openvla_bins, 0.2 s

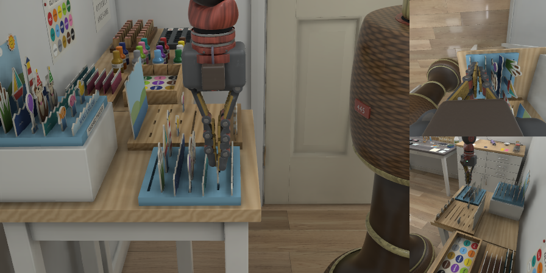R 20 29 826, 4 90 44, -100 1 7, 1. Camera 1261, -4 -90 -43

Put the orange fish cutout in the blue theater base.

128 131 130 128 128 128 0
